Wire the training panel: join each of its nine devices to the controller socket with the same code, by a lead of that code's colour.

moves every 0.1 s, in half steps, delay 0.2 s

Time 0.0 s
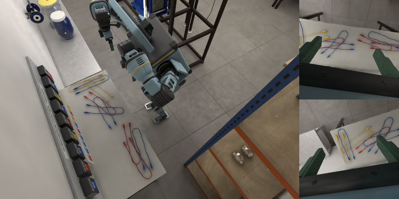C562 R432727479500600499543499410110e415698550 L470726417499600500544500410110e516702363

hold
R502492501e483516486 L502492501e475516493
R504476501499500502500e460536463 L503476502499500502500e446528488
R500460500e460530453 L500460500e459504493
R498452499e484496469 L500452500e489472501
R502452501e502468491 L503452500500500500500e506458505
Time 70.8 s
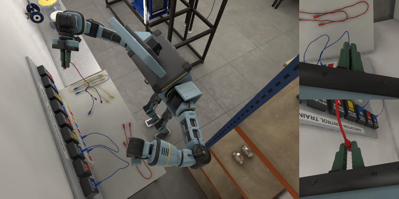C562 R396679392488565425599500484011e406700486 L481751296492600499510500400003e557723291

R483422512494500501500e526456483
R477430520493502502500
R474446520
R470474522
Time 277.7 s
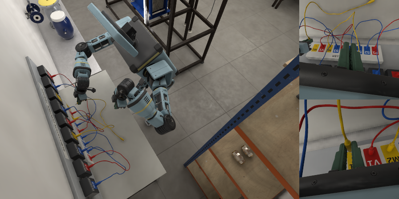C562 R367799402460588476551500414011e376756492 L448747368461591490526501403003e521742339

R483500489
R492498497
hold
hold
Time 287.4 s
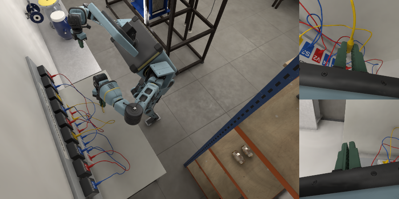C562 R373750496490599487577500437003e378731572 L419777385489593464595499469012e476726350

L394448566500566503500e444482548
L392460552500556503500e446490549
L394482521500534503500
L399502489
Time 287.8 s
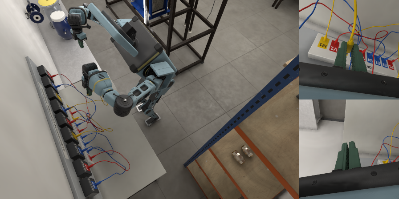C562 R373750496490599487577500437003e378731572 L397764401473593474568499426012e462721360

L411514468
L424518457500500500500
L445514464
L466508475
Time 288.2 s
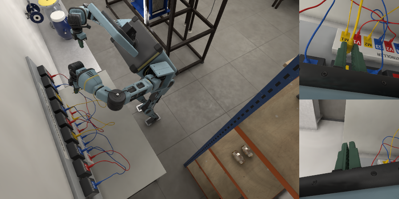C562 R373750496490599487577500437003e378731572 L373761403467592480551500414012e452724369

L486502486
hold
hold
L500502500
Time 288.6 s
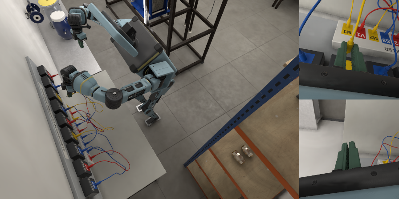C562 R373750496490599487577500437003e378731572 L364762398467592480551499414012e449726372

hold
L498500499
L494492495499500502500
L487484490
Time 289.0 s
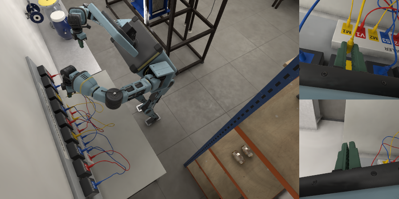C562 R373750496490599487577500437003e378731572 L364763398467592480551499414012e448726372

L482480488498500503500
L479484488
L479492488
L480498487
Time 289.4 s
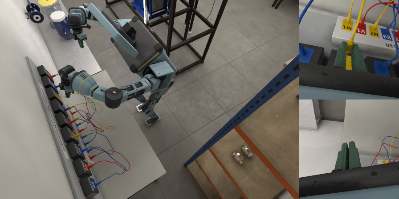C562 R373750496490599487577500437003e378731572 L362760396466592479551499414012e448725374

L483500489
L485500490500500503500
L486500492
L486502492
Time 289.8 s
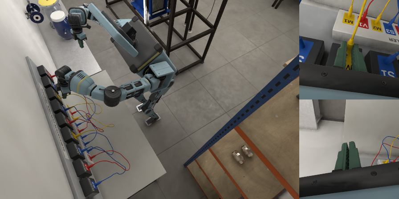C562 R373750496490599487577500437003e378731572 L358759394466591479551499414012e446725376

L485502490
L483502489
L479502488
L476502486499500502500
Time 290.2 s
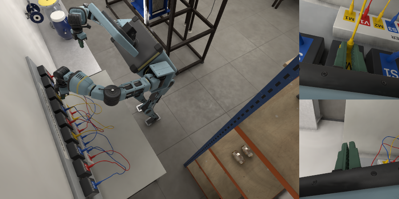C562 R374750496490599487577500437003e378731572 L356759392465591479551500414012e445726378

hold
hold
hold
R494502498500500500537 L489504494
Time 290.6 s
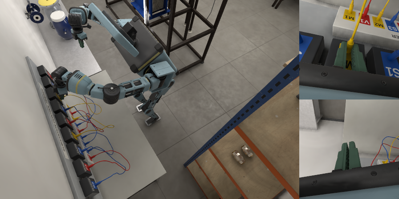C562 R374749496490599487577500437003e378731572 L355758392467592479551499414012e443726380

L497504498498500506512
hold
hold
L500500500
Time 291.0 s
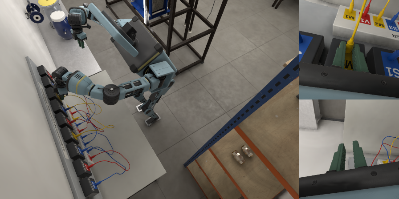C562 R374750496490599487577500437017e378731572 L354758391466592479551499414015e444726379

L500498500
L503492502
L508482506
L518468512
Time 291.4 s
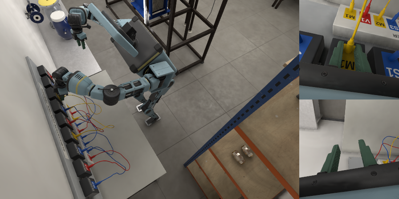C562 R373750496490599487577500437040e378731572 L354759391465591479551499414024e444726378

L535458520500500500517
L563458530e535470469
L589466535500502500500e547472453
L610478516500504500500e565482434
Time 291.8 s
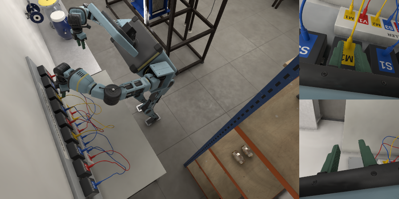C562 R373750496490599487577500437040e378731572 L360752395465591479551499414030e446723377

L623490490500508500500e581496421
L629494470500512500500e594504417
L630494458501514498500e606512418
L627496450503514500500e611516427
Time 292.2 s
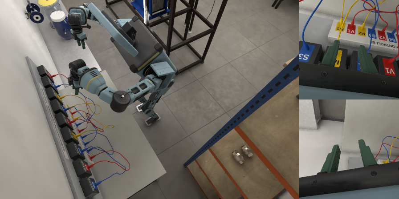C562 R373750496490599487577500437040e379731572 L380748397463591479548500412041e459719364

L625498446500514500500e622522433
L623500442500516500500e628524445
R500500500 L623500439501516498500
L619500436501514498500
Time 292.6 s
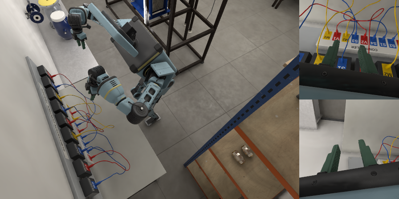C562 R373750496490599487577500437040e379731572 L410747386460590484537500407041e483722348

L613502439501514498500
L599500446500510500500
L582500455500506500500
L556500468
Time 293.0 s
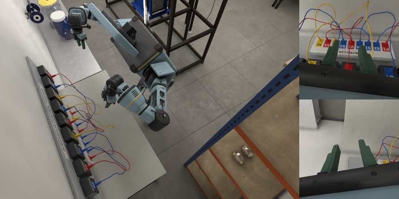C562 R373750496490599487577500437040e379731572 L435747373458590489527501404041e512730340

L533502481
L516500490
hold
hold
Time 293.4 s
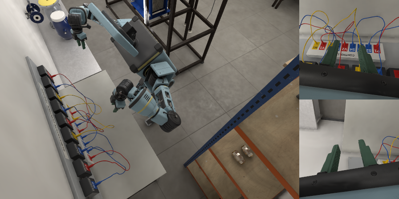C562 R373750496490599487577500437040e379731572 L445747368458590490526501403041e527735341

hold
hold
hold
L498500499
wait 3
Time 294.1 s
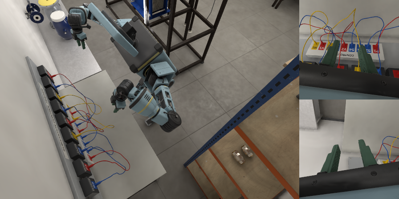C562 R373750496490599487577500437040e379731572 L446747367458590490526501403041e528735341

hold
hold
hold
hold
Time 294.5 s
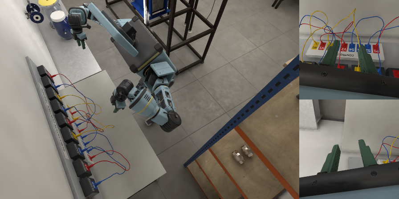C562 R373750496490599487577500437040e379731572 L446747367458590490526501403041e528735341

hold
hold
hold
hold
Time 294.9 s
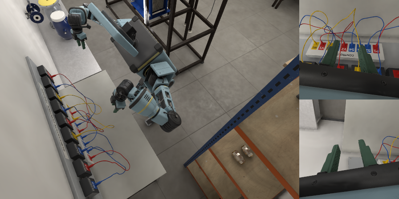C562 R373750496490599487577500437040e379731572 L446747367458590490526501403041e528735341

done
